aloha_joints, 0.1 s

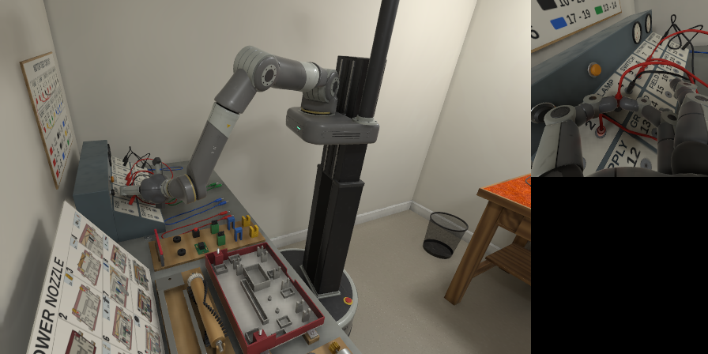R joints -37 75 -14 85 103 -65 107, 763 78 121, 72 -62 -30, -69 -65 -31, 4, tips 0 -16 159, 30 92 177, 0 11 162, -30 92 177. Torso joints 919. Base. Camera 566 1036 609, -26 -87 -43, -96 26 6
[-0.648, 1.310, -0.245, 1.482, 1.800, -1.138, 1.865, 0.02, 0.000, -0.016, 0.159, 0.030, 0.092, 0.177, 0.000, 0.011, 0.162, -0.030, 0.092, 0.177, 0.919, 0.000, 0.000, 0.000]

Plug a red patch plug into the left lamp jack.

[-0.646, 1.315, -0.244, 1.477, 1.799, -1.136, 1.862, 0.00, 0.000, -0.004, 0.152, 0.030, 0.093, 0.176, 0.000, -0.008, 0.150, -0.030, 0.094, 0.176, 0.919, 0.000, 0.000, 0.000]
